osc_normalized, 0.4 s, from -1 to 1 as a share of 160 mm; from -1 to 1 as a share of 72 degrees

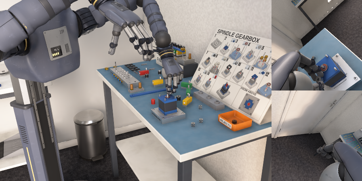R 560 -182 384, 0 0 -100, 100 0 0, 96, tips 15 -12 123, 21 106 124, 4 106 125, -13 107 122, -28 104 102. L 494 228 107, -1 0 -100, -74 68 1, 6, tips 15 -36 124, 24 -57 125, 5 -58 125, -10 -41 57, -22 -41 52. Base. Camera 939 -806 575, -47 80 -38, 87 49 -5

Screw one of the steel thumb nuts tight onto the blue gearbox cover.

[0.000, 0.000, 0.000, 0.000, 0.000, 0.000, -1.00, 0.000, 0.000, 0.000, 0.000, 0.000, 0.000, 0.000, 0.000, 0.000, 0.000, 0.000, 0.000, 0.000, 0.000, 0.000, 0.002, -0.001, -0.005, 0.001, -0.002, -0.315, 1.00, -0.007, 0.023, 0.007, 0.000, 0.000, 0.000, 0.005, -0.009, 0.005, -0.001, -0.010, -0.006, -0.003, -0.008, -0.007, 0.000, 0.000, 0.000]
